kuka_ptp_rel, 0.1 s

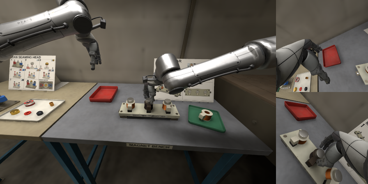R joints 121 73 -109 134 71 -58 87, 580 -174 97, -1 1 -100, 100 8 -1, 46, tips 13 19 134, 25 82 135, 6 81 136, -11 43 71. L joints 105 49 -60 96 79 -97 68, 677 85 278, 0 0 -100, -100 0 0, 104, tips 9 10 133, 25 -112 135, 6 -113 135, -11 -113 131. Torso joints 528. Camera 144 -20 394, 86 -18 -48, -20 -98 0

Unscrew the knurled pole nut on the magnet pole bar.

R: PTP_REL {A1 1.13, A2 -3.41, A3 0.03, A4 -1.04, A5 3.63, A6 -6.27, A7 10.69}
